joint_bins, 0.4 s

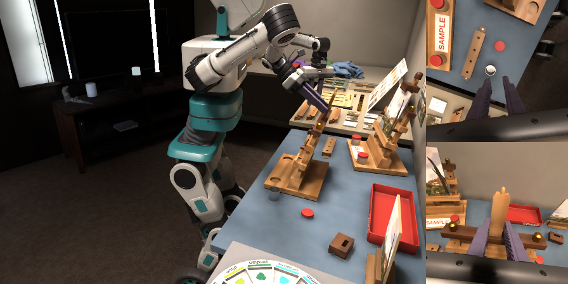R joints 126 17 -113 132 65 -89 -52, 461 -95 298, 78 -16 -60, -21 -98 -1, 29. L joints 105 52 -102 107 99 -88 -18, 442 245 207, 0 0 -100, -95 -32 0, 26. Torso joints 351. Base. Camera 353 -1219 669, -24 87 -43, 97 26 -1

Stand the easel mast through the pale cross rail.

128 126 127 129 125 126 131 0 128 128 128 128 128 128 128 51 128 128 128 128
